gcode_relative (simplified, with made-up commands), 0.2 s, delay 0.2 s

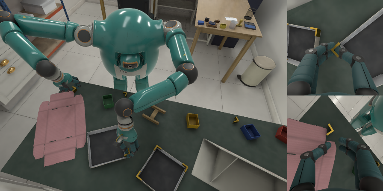R 247 -330 75, -34 11 -93, -44 86 26, 18, tips 0 -19 146, 12 17 147, -12 17 146. L 628 -33 63, 42 0 -91, -50 -83 -23, 0, tips 0 7 145, 12 -8 146, -12 -8 146. Base. Camera 827 -8 749, -59 8 -80, 9 100 4

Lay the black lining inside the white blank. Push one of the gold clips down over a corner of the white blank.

T1 G91 G1 X-11.7 Y-6.7 Z-5.8 A-2.2 B1.9 C-6.3 S18.4
